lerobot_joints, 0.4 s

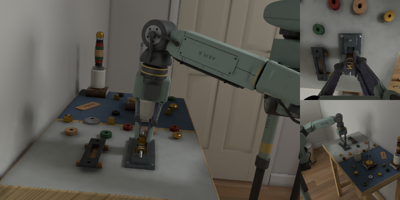R joints -55 103 73 106 75 98 60, 699 -8 919, 6 -4 -100, -90 42 -7, 17. Torso joints 572. Base. Camera 1009 644 1219, -42 -86 -28, -91 41 9
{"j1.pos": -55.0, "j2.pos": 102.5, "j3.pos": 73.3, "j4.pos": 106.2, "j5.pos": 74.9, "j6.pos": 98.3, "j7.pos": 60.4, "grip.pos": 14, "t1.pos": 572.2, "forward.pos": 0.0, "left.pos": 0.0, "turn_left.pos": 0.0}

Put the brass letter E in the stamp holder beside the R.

{"j1.pos": -55.2, "j2.pos": 101.8, "j3.pos": 74.1, "j4.pos": 106.7, "j5.pos": 75.7, "j6.pos": 97.6, "j7.pos": 60.4, "grip.pos": 8, "t1.pos": 572.3, "forward.pos": -0.1, "left.pos": 0.0, "turn_left.pos": 0.0}
